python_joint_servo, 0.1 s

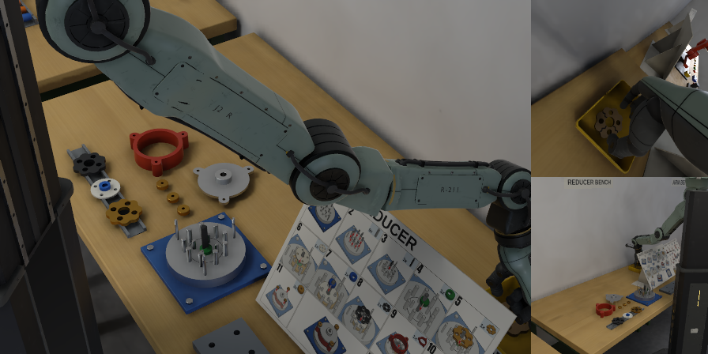R joints -29 37 39 -23 -68 70, 667 260 868, -20 11 -97, 80 -56 -23, 41, tips 19 15 142, 20 98 144, 8 53 79, -14 51 70. Torso joints 825. Base. Camera 449 -740 1975, -17 74 -66, 97 22 0
arm.servo_j([-0.499, 0.648, 0.679, -0.408, -1.182, 1.228])
arm.gripper.move(0.041)
arm.move_thumb(0.019, 0.015, 0.142)
arm.move_index(0.020, 0.098, 0.144)
arm.move_middle(0.008, 0.053, 0.079)
arm.move_ring(-0.014, 0.051, 0.070)
torso.move(0.825)
base.move(0.000, 0.000, 0.000)

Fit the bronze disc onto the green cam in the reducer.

arm.servo_j([-0.497, 0.600, 0.864, -0.379, -1.299, 1.152])
arm.move_thumb(0.019, 0.016, 0.141)
arm.move_middle(0.008, 0.053, 0.086)
arm.move_ring(-0.014, 0.050, 0.076)
base.move(0.000, 0.000, -0.001)
